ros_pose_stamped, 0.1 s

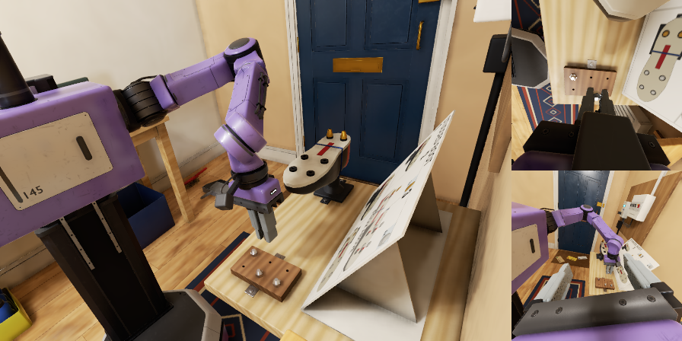R 364 -90 1174, -6 99 -15, 90 12 41, 94. L 486 245 888, 14 0 -99, 99 9 14, 14. Camera 827 -36 1293, -67 55 -50, 69 71 -14
right_pose: {position: {x: 0.3638, y: -0.0902, z: 1.1736}, orientation: {x: -0.392, y: -0.651, z: -0.537, w: 0.368}}
right_gripper: {position: 0.0940}
left_pose: {position: {x: 0.4865, y: 0.2452, z: 0.8880}, orientation: {x: 0.672, y: 0.737, z: 0.046, w: 0.053}}
left_gripper: {position: 0.0138}

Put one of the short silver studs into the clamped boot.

right_pose: {position: {x: 0.3640, y: -0.0898, z: 1.1735}, orientation: {x: -0.392, y: -0.651, z: -0.537, w: 0.367}}
left_pose: {position: {x: 0.4897, y: 0.2491, z: 0.9240}, orientation: {x: 0.454, y: 0.879, z: 0.065, w: 0.132}}
left_gripper: {position: 0.0096}
